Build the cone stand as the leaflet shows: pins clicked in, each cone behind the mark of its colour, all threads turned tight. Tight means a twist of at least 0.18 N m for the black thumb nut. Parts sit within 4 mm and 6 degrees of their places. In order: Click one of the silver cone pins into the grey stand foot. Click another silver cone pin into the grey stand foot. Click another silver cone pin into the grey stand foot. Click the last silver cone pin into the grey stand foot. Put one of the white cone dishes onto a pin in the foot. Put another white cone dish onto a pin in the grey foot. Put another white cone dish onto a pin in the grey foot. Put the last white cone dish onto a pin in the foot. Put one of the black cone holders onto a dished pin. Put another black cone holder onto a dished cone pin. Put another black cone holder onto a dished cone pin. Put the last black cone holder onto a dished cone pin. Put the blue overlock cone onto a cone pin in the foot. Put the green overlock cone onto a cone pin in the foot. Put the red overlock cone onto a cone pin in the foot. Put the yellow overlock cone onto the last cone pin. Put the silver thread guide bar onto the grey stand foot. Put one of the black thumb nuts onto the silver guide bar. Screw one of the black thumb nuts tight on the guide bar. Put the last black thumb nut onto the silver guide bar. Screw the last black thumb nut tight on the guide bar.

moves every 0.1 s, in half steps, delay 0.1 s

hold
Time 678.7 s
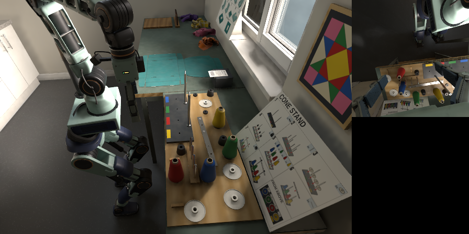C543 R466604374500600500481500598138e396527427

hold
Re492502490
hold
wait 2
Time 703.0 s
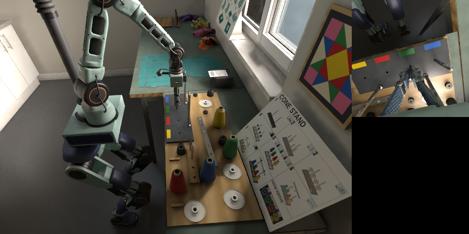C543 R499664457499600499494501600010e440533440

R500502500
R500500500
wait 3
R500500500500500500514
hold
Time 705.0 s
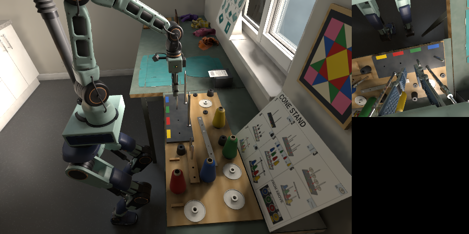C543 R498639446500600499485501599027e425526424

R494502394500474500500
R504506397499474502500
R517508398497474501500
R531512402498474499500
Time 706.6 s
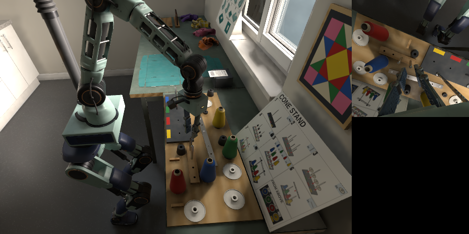C543 R514646385499600499435500576027e447532422

hold
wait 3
R500524500
R500546500
R500560500
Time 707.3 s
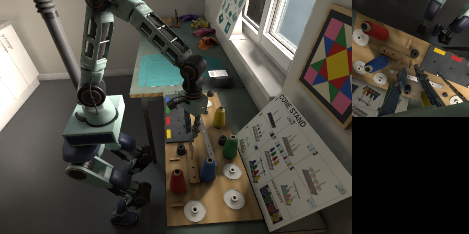C543 R514647385499600499435500576027e448533422

R500560500
R497552501
R498542499
R500526500
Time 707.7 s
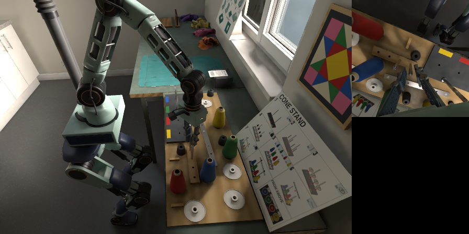C543 R514660385499600499435500576027e456536422

R500514500
R500506500
R500502500
hold
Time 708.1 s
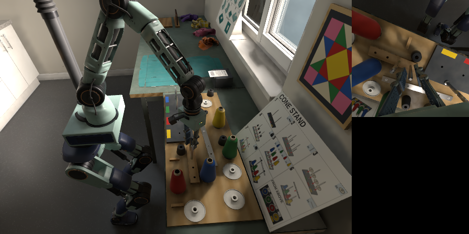C543 R514664385499600499435500576027e458538422

R500500500500500500473
R500500500
hold
hold
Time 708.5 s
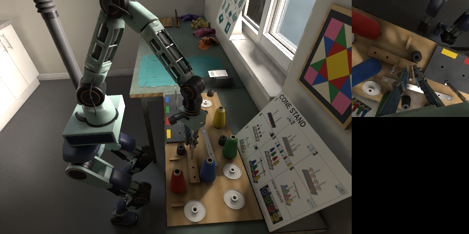C543 R514664385499600499435500576014e458538422

hold
hold
hold
hold
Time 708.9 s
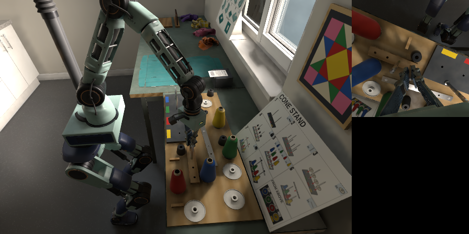C543 R514664385499600499435500576010e458538422

R500478500
R499454502
R495434516
R491430530500504500500
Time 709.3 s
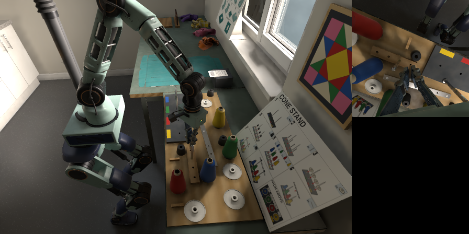C543 R514659385499600499435500576010e455536422

R487448546500516500500
R483472560500528500500
R480492572502532501500
R478498583502532501500e465490519
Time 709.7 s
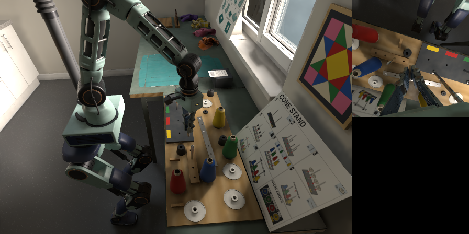C543 R511648395500600499444501583010e443531423

R475500588500534500500
R474500589500534500500
R475500588502534501500
R476500583502534501500
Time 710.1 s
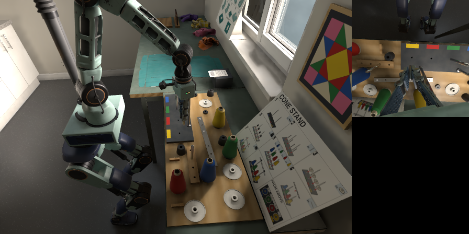C543 R506648413500600498467501594010e435529426

R478504571503534499500
R483510560503530499500
R487524548502520501500
R490536536
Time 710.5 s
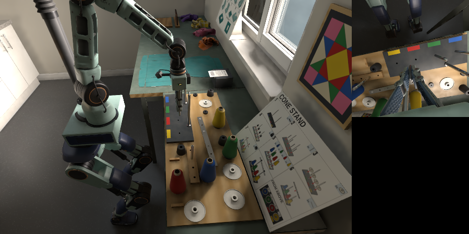C543 R502649429500600499491501600010e431528428

R496538519
R497532505
R498522499
R501512498
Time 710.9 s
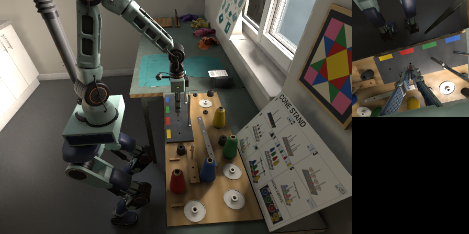C543 R501657434499600499494501600010e435529432

R500506500
R500502500
hold
hold
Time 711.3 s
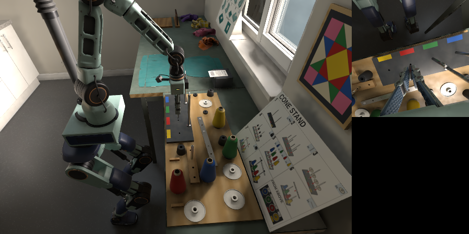C543 R501659434499600500494500600010e436530433

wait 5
R500508500
R500516500
R500518500
R499512502
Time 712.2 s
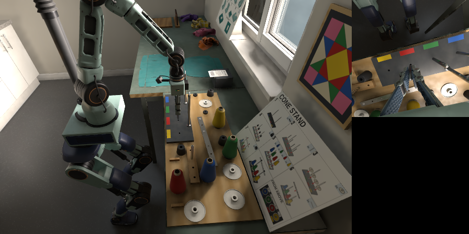C543 R501661434499600500494500600010e437530434

R499508502
R500508500
hold
hold
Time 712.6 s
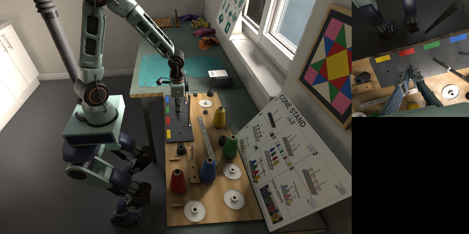C543 R501663435499600500494500600010e439531435

hold
R500508500
R500514500
R500516500
R500516500
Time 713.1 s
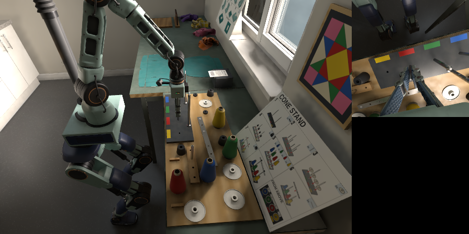C543 R501664434499600500494500600010e440531435

hold
hold
R500506500
R500502500
R500500500
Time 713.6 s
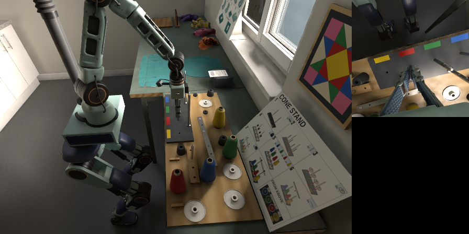C543 R501664434500600500494500600010e440532436

R500498500
hold
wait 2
R500498500499500502514
hold
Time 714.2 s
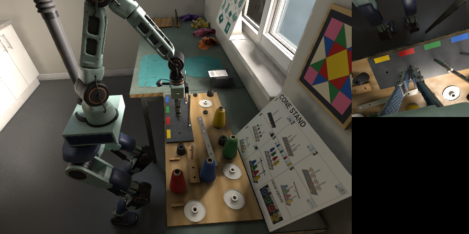C543 R501664434499600500494500600010e440531436

hold
hold
hold
hold
R500478500
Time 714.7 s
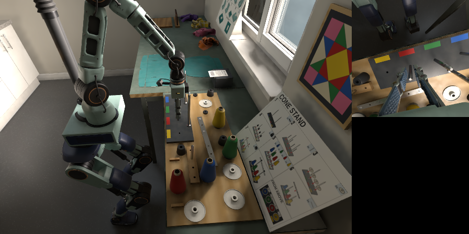C543 R501664434499600499494501600024e440532436

R498452499
R498428496
R496416491500500500503
R484424465
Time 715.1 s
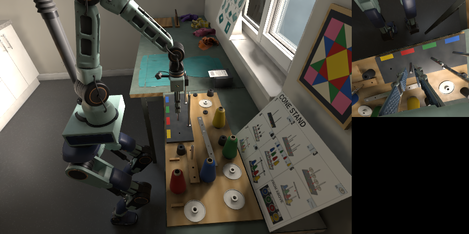C543 R500652434499600499494501600024e433529431

R474446435500500500500
R477474414
R488496407
R508504405
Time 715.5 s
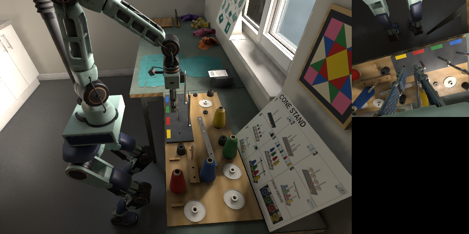C543 R496642419500600500494500600027e422526418

R527506404
R543508405e564512536
R548508408e578518537
R551508412
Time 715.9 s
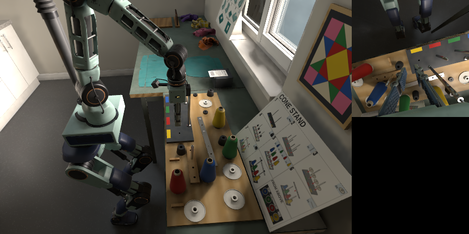C543 R502644398499600500494500600027e430527421

R545508417
R542506427
R534504439
R525504454
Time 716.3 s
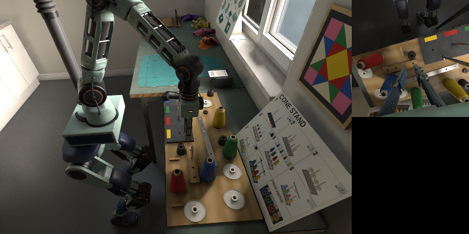C543 R511645381499600500494500600027e447532424

R518504466
R512502479
R507500488
hold
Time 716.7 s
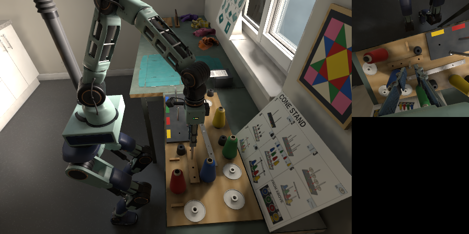C543 R515646374499600500494500600027e454535423

hold
hold
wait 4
R500522500
R498546499
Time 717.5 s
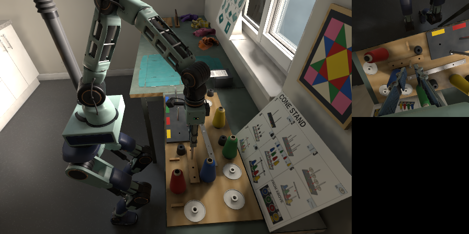C543 R515646374499600500494500600027e454536423

R498562499
R499560497e534520502
R498552499e531520502
R500540500
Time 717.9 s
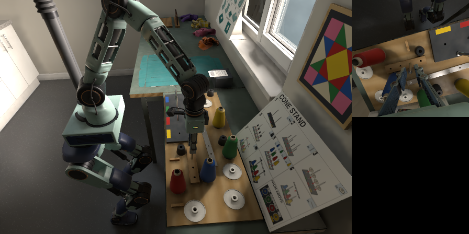C543 R515657374499600500494500600027e460539422

R500526500
R500516500
hold
hold
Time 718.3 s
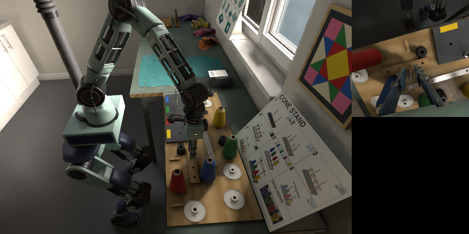C543 R515664374499600500494500600027e464542422

R500500500500500500473
hold
hold
hold
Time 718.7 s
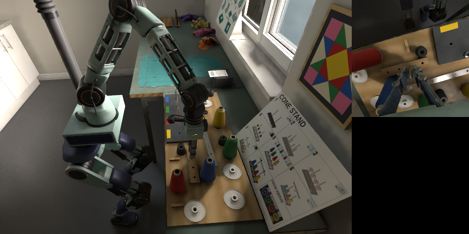C543 R515664374499600500494500600014e464542422

hold
hold
hold
hold
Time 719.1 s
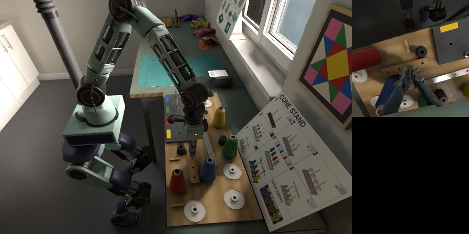C543 R515664374499600500494500600010e464542422

R498478503
R496456511
R487442537
R478442564
